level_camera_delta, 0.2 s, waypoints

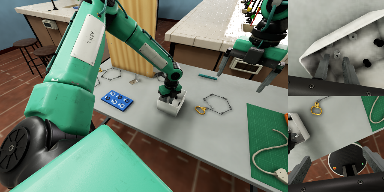R 308 256 340, 0 100 0, 72 0 -69, 110. L 134 542 507, 0 100 -1, 94 1 35, 28. Camera 590, 0 70 72, 100 0 0

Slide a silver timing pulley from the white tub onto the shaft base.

R500500500500500500500 L499501500500500500500
